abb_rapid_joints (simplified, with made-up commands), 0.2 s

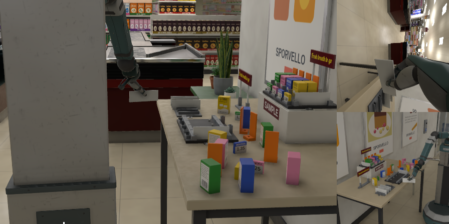R joints 22 74 73 -22 -54, 731 -297 963, 23 -62 -75, 95 31 4, 0, tips 16 39 125, 21 54 126, 4 54 126. Torso joints 859. Base. Camera -1175 -98 1348, 96 -16 -24, -16 -99 1
MoveAbsJ [22.4,73.7,73.4,-22.1,-54.0], v10, fine, tool0;
g_MoveTo 0.0;
Set_thumb [15.5,39.4,124.8];
Set_index [21.3,53.9,125.6];
Set_middle [4.0,54.2,125.8];
Set_torso [858.8];
Set_base [0.0,0.0,0.0];

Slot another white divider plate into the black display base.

MoveAbsJ [22.4,73.9,73.0,-21.9,-54.0], v300, fine, tool0;
Set_thumb [17.1,48.8,121.8];
Set_index [20.6,47.4,123.1];
Set_middle [4.3,50.8,123.6];
Set_base [-56.4,-0.5,1.1];
